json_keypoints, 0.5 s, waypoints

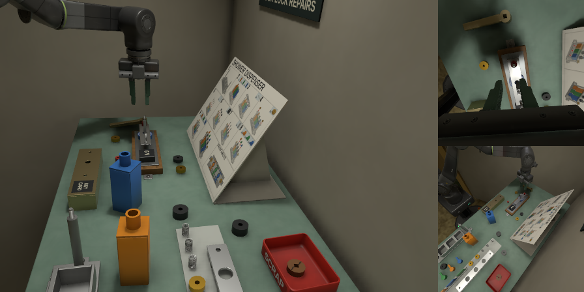R 585 386 143, 0 0 -100, 99 -11 0, 29. Camera 551 -613 498, 25 86 -45, 97 -24 8
{"arm": {"points": [585.0, 386.2, 262.9, 560.6, 388.8, 142.9, 609.4, 383.2, 142.9]}}

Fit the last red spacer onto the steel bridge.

{"arm": {"points": [525.2, 292.8, 207.9, 506.3, 308.2, 87.8, 544.5, 277.3, 87.9]}}
